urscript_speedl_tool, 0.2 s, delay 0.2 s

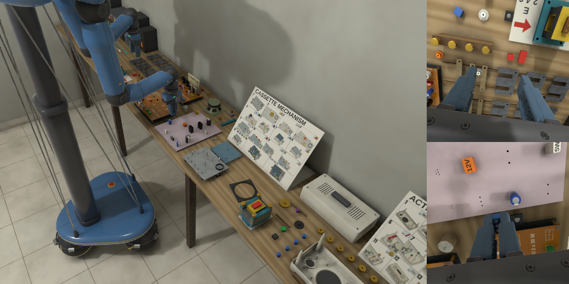R -169 1013 1403, 0 100 0, -81 0 -59, 11. L -425 888 1816, 0 100 0, -57 0 82, 60. Base. Camera 1068, 3 65 76, 100 -4 0

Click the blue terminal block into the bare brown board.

speedl(in_tool([-0.116, 0.155, 0.002, 0.00, 0.00, 0.00]), a=5) # right
rq_move(255) # right
speedl(in_tool([0.000, 0.000, 0.000, 0.00, 0.00, 0.00]), a=5) # left
rq_move(93) # left
set_base([0.000, 0.000, 0.00])
